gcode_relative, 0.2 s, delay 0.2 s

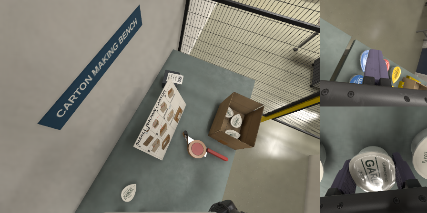R -154 21 899, 0 0 -100, 46 89 0, 62. L -360 -82 1097, -45 -58 -68, -88 14 46, 0. Base. Head 0 69. Camera 216 0 1765, 36 0 -93, 0 -100 0

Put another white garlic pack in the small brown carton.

T1 G91 G1 X37.3 Y-27.5 Z23.3 A-0.5 B0.6 C2.6 S61.2
T2 G91 G1 X0.0 Y0.0 Z0.0 A0.0 B0.0 C0.0 S0.4
